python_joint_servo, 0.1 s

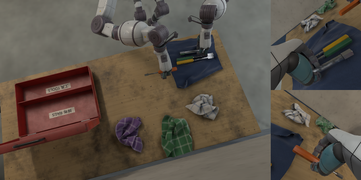R joints 95 34 -43 99 37 -95 43, 868 -184 883, -1 -1 -100, 100 -8 0, 18, tips 22 40 153, 30 78 154, 6 78 154. L joints 80 26 -34 112 30 -97 34, 782 97 823, 1 -1 -100, -99 14 -1, 15, tips 21 -41 153, 30 -75 154, 6 -76 154. Torso joints 284. Base. Camera 1279 -448 2020, -29 5 -96, 30 95 -4
right.servo_j([1.657, 0.594, -0.747, 1.722, 0.646, -1.652, 0.752])
right.gripper.move(0.018)
right.move_thumb(0.022, 0.040, 0.153)
right.move_index(0.030, 0.078, 0.154)
right.move_middle(0.006, 0.078, 0.154)
left.servo_j([1.391, 0.461, -0.596, 1.948, 0.524, -1.699, 0.595])
left.gripper.move(0.015)
left.move_thumb(0.021, -0.041, 0.153)
left.move_index(0.030, -0.075, 0.154)
left.move_middle(0.006, -0.076, 0.154)
torso.move(0.284)
base.move(0.000, 0.000, 0.000)

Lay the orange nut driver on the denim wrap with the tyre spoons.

right.gripper.move(0.003)
right.move_thumb(0.024, 0.061, 0.146)
right.move_index(0.030, 0.064, 0.150)
right.move_middle(0.006, 0.070, 0.151)
left.servo_j([1.392, 0.461, -0.595, 1.950, 0.526, -1.703, 0.596])
left.gripper.move(0.026)
left.move_thumb(0.021, -0.034, 0.153)
left.move_index(0.030, -0.082, 0.155)
left.move_middle(0.005, -0.081, 0.154)
